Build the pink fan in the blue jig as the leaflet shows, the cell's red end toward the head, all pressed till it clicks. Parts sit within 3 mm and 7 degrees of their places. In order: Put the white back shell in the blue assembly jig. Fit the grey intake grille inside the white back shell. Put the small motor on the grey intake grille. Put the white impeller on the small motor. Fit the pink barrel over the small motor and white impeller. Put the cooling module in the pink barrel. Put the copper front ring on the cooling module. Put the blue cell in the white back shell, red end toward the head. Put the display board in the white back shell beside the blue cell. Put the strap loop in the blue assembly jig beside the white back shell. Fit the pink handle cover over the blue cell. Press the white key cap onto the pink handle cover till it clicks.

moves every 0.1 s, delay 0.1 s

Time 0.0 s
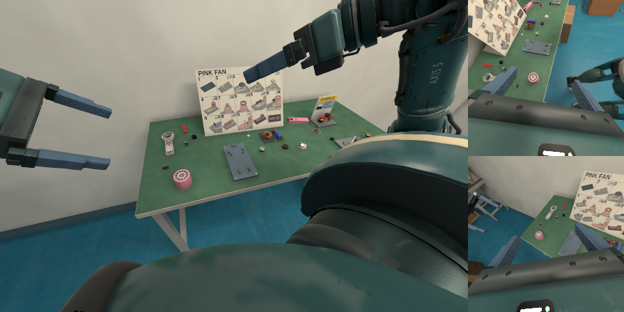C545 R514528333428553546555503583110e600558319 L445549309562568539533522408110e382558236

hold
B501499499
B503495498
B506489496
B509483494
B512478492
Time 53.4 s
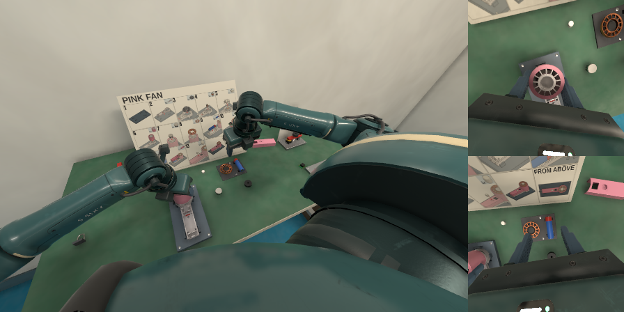C545 R504604358488595529589497546058e583566330 L459617322504594533599500489056e401573254

L500505500
L500505500
L499507499
L499510499
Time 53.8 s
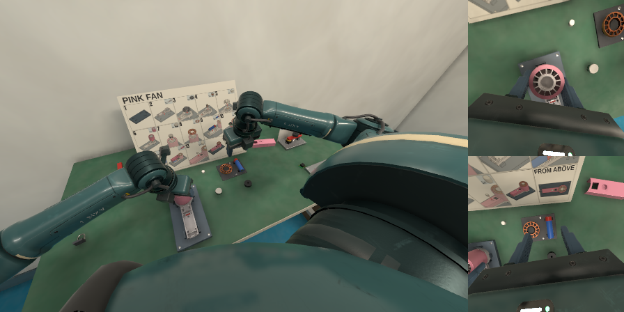C545 R504604358488595529589497546058e583566330 L459618322503594533599500489056e401573254

L499512500
L499514500
L499500500499500500500
hold
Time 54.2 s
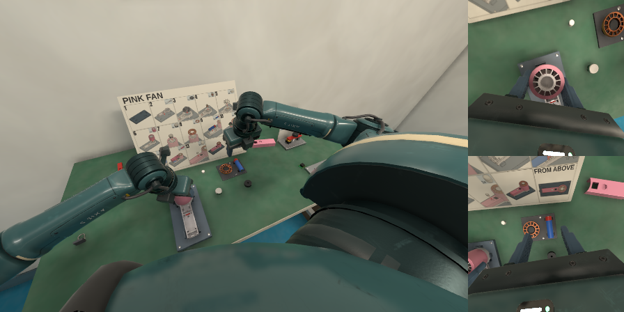C545 R504604358488595529589497546058e583567330 L459618322504594534599500489056e401574254

L500500501
hold
hold
hold
R500500500500500500482 L500500499500500500522
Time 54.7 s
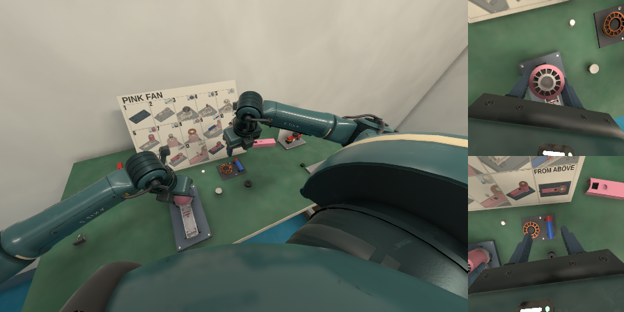C545 R504604358488595529589497546058e583566330 L459618322504594533599500489056e401573254

L500499499
hold
R499501498 L500496500
R492504487497497499500 L498484499499499500500
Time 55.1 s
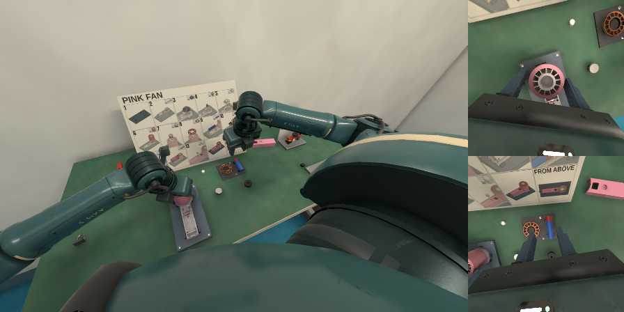C545 R504604358488595529589497546040e583567330 L459618322504594533599500489078e401573254

R484508474493493497500 L494471497499498500500
R477511464492490496500 L480467490499495500500
R474512460492489496500 L466471483499491500500
R476511460491489495500 L455482477499488500500
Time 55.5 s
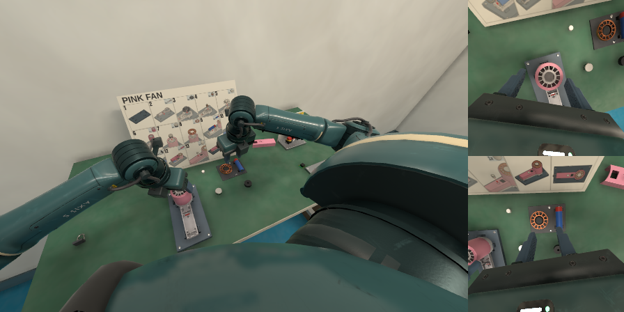C545 R498607349489597521584498554040e577571332 L455608320502595532600500492078e398569253

R480510465489490493500e469508508 L451492475499487500500
R484511470489492493500e472502508 L450498474500486501500
R487512475491494493500e477498508 L449500474501485501500
R492513483494496496500e485497505 L450501474500486501500
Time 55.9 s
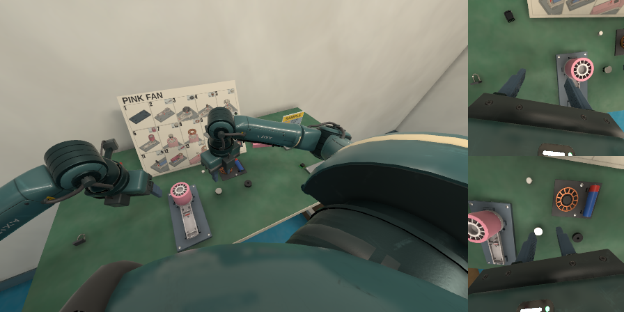C545 R489612333497600504575500566040e562575336 L433603309495595532599501514078e384566235

R495512491497497498500e493499502 L449500474498486500500
R498508496e498501500 L450500473495486498500
L451501472493486497500
L454501473492487497500
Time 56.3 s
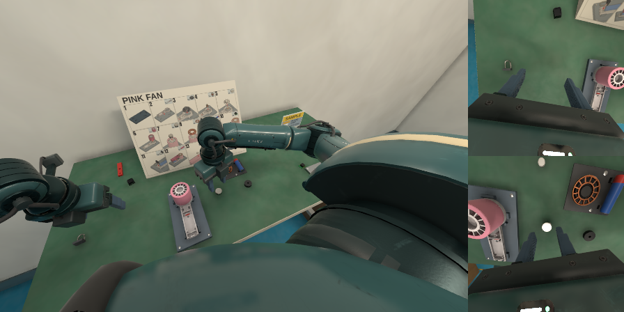C545 R487616329500600500572500569040e560574336 L414603299490595528595500531078e378564222

L458501475492489496500
L465500480494491497500
L473500485496492498500
L486500492
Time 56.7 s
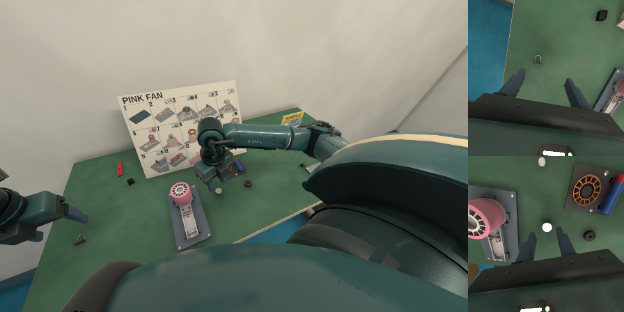C545 R487616329500600500572500569040e560574336 L395603288492598516588500548078e375561209

L495500497
hold
hold
R501510501
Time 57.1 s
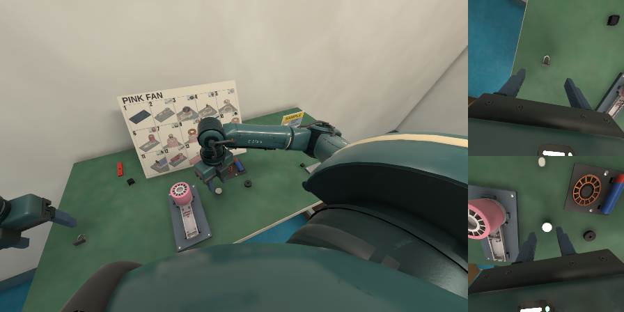C545 R487616329500600500572500569040e560574336 L392603287492599515587500550078e375561208

R503520501
R503523500
R501518500
R500511500
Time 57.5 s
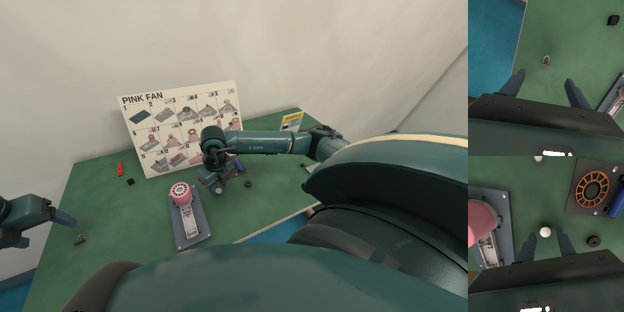C545 R488624329500600500573500569040e562577334 L392603287492599515587500550078e375561208

hold
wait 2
R500500500500501500460
hold
R500500500500500500500
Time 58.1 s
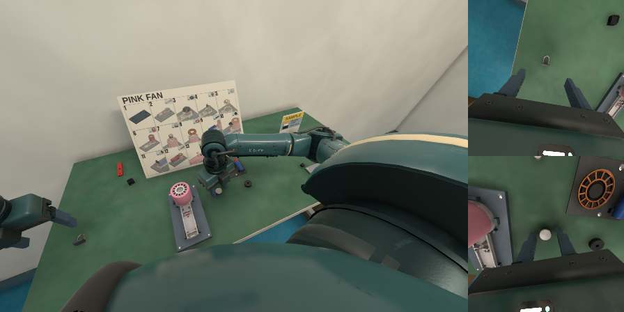C545 R488625329500600500573500568034e562577334 L392603287492599515587500550078e375561208

hold
hold
hold
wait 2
R500485500
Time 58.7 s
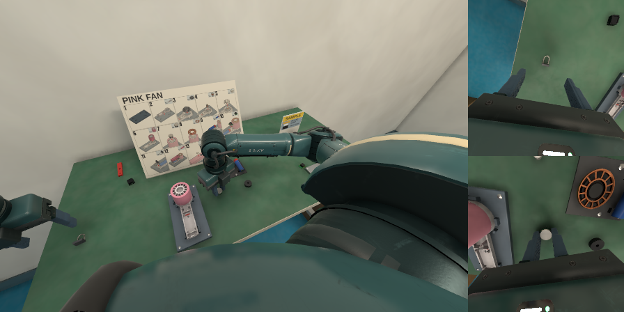C545 R488625329500600500573500569023e562577334 L392603287492599515587500550078e375561208

R499470500
R495458499
R489457497500498500500e484476514
R475464494503495503500e475471516
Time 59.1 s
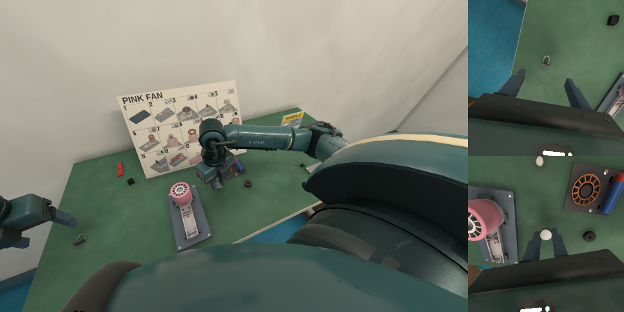C545 R487612329500600500573500569023e558571338 L392603287492599515587500550078e375561208

R462474491505494505500e464480512
R456487487502493503500e457487508
R457496487499493499500e455487505
R462500489498493497500
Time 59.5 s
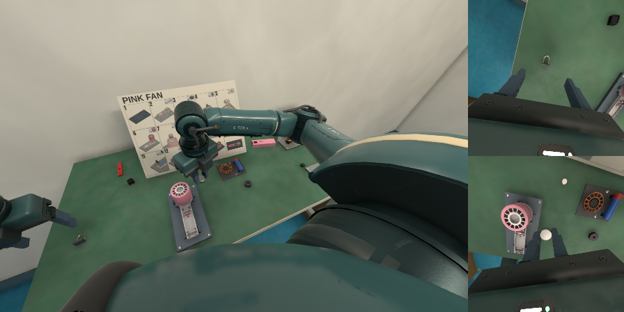C545 R471603325496600504566500575023e542563342 L392603287492599515587500550078e375561208

R469502490497494496500
R479505492498496498500
R487506496499498500500
R495505499500499500500
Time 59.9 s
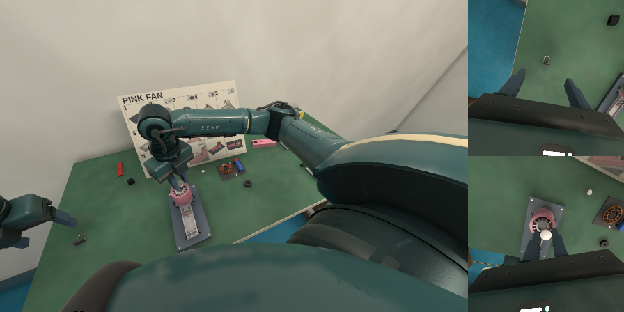C545 R460604321500600500560500580023e530563341 L392603287492599515587500550078e375561208

hold
R500500500
R500500500
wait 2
R500501500
R500502501
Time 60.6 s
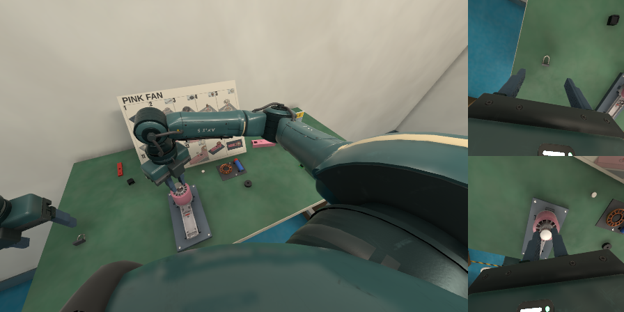C545 R459605321500600500560500580023e529564341 L392603287492599515587500550078e375561208

R500503501
R500504501
R500505500
R500506500
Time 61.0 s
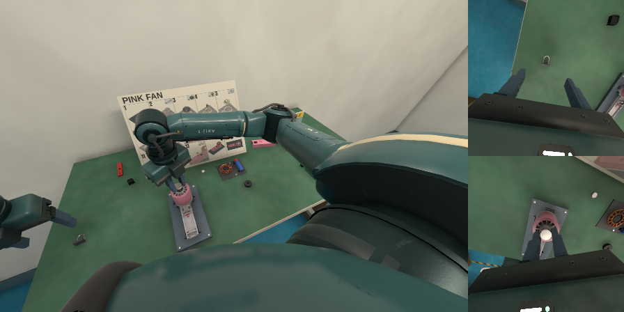C545 R459607322500600500560500580023e530564341 L392603287492599515587500550078e375561208

R500506500
R500505500
R500507500
R500508500
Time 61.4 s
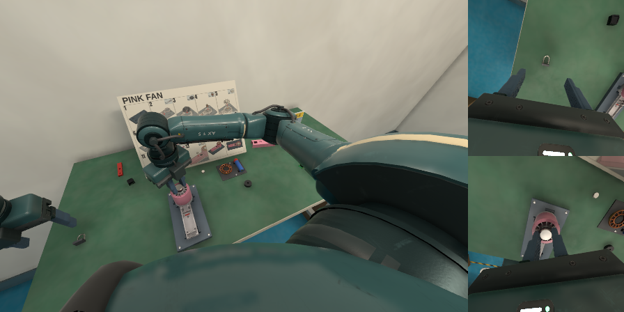C545 R459608322500600500560500580023e530565341 L392603287492599515587500550078e375561208

R500509500
R500510500
R500512500
R500512500
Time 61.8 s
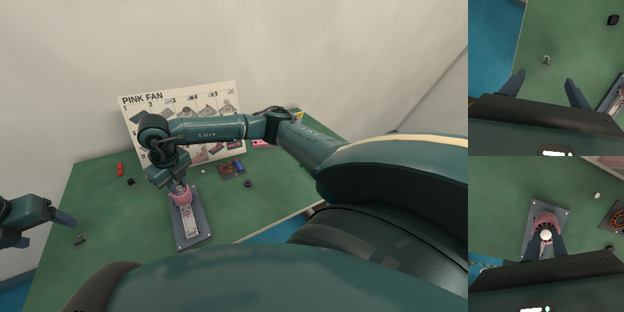C545 R459610322500600500560500580023e530566341 L392603287492599515587500550078e375561208

R500500500
hold
hold
hold
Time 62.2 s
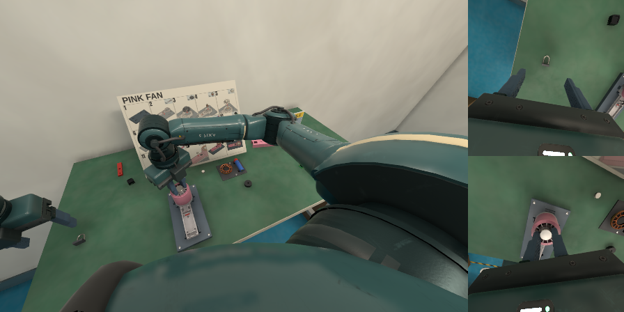C545 R459610321500600500560500580023e530566340 L392603287492599515587500550078e375561208

hold
hold
R500500500500500500540
R500499500500500500540
R500499500500500500540
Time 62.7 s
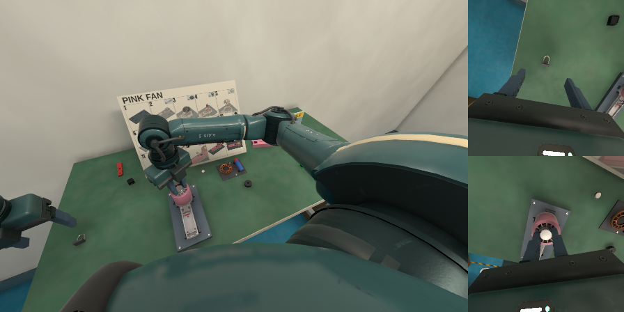C545 R459610321500600500560500580029e530566340 L392603287492599515587500550078e375561208

R501498501500500500533
R509492502501499501500
R520488503502498502500
R533491505504497506500
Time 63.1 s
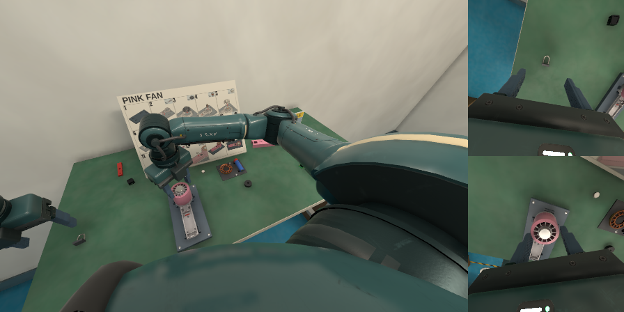C545 R461608322499600501559499581065e534564341 L392603287492599515587500550078e375561208

R541499509507496509500
R545504515510495510500
R543506521511495508500
R538508529505495501500
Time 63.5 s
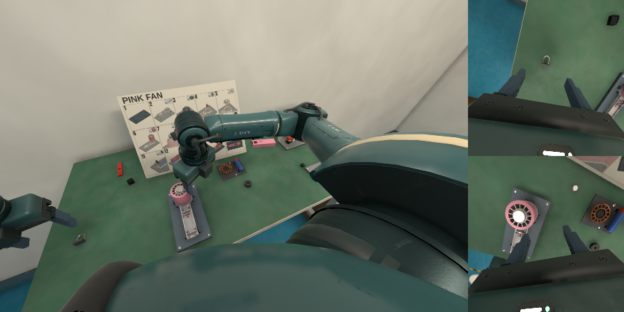C545 R478607326487598512554497584066e560563341 L392603287492599515587500550078e375561208

R531509536498495493500
R523509542492496490500
R515508542490496490500
R510507538492497492500
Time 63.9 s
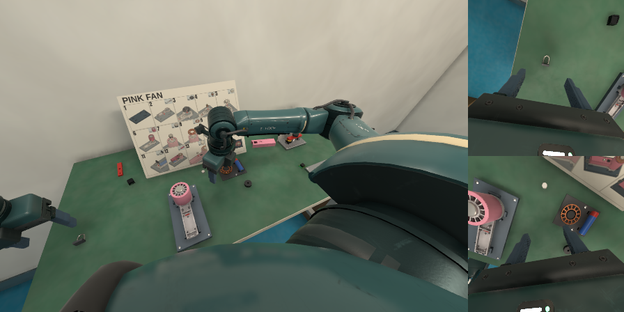C545 R490610339492599509549496587066e568560339 L392603287492599515587500550078e375561208

R507507531495497495500
R505509521
R503510512499499499500
R501507505
